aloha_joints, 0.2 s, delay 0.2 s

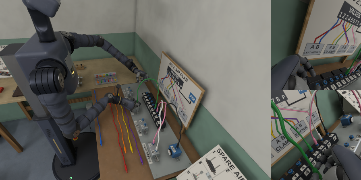R joints 0 3 -44 98 -60 -60 142, 521 -16 98, 78 43 -45, 49 -87 2, 1, tips 17 35 106, 19 56 108, 7 45 63, -10 43 56, -22 42 51. L joints 67 49 -101 77 9 22 128, 599 150 145, -8 -85 -52, -99 14 -7, 11, tips 18 -29 106, 18 -65 108, 6 -43 74, -9 -40 66, -21 -39 60. Torso joints 787. Base. Camera 304 -762 843, 19 75 -63, 98 -21 4
[1.162, 0.856, -1.768, 1.344, 0.153, 0.390, 2.227, 0.11, 0.018, -0.029, 0.106, 0.018, -0.065, 0.108, 0.006, -0.043, 0.074, -0.009, -0.040, 0.066, -0.021, -0.039, 0.060, 0.009, 0.050, -0.762, 1.705, -1.048, -1.046, 2.486, 0.01, 0.017, 0.035, 0.106, 0.019, 0.056, 0.108, 0.007, 0.045, 0.063, -0.010, 0.043, 0.056, -0.022, 0.042, 0.051, 0.787, 0.000, 0.000, 0.000]

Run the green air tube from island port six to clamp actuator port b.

[1.162, 0.854, -1.768, 1.341, 0.153, 0.391, 2.228, 0.11, 0.018, -0.029, 0.106, 0.018, -0.065, 0.108, 0.006, -0.043, 0.074, -0.009, -0.041, 0.066, -0.021, -0.039, 0.059, 0.007, 0.051, -0.763, 1.665, -1.076, -1.024, 2.532, 0.00, 0.018, 0.045, 0.102, 0.020, 0.046, 0.102, 0.007, 0.045, 0.063, -0.010, 0.043, 0.056, -0.021, 0.042, 0.051, 0.787, 0.000, 0.000, 0.000]
